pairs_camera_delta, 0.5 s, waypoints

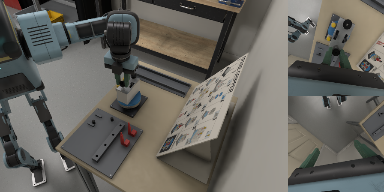R -506 38 445, -3 68 74, 88 -33 34, 110. L -82 -52 784, -3 68 73, 94 27 -21, 24. Base. Camera 1554, 3 -68 -74

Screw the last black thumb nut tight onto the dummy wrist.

R: position x=+0 y=+0 z=+0 | L: position x=+0 y=+3 z=+4 grip=-10 | base forward=+0 left=+0 turn_left=+0.0
